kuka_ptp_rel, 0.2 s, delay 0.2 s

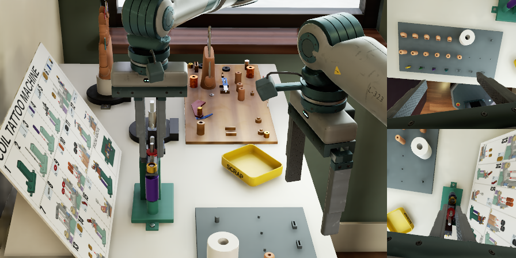R joints 75 13 -72 67 71 -97 -26, 724 -63 139, 0 0 -100, 97 -23 0, 20. L joints 73 42 -73 118 81 -101 73, 528 196 178, 0 0 -100, 0 -100 0, 128. Torso joints 755. Base. Camera 914 925 767, -23 -83 -50, -97 25 1

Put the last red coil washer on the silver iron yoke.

R: PTP_REL {A1 -0.34, A2 -0.07, A3 -0.10, A4 -0.21, A5 -0.26, A6 0.36, A7 -0.13}
R: GRIP(16.2)
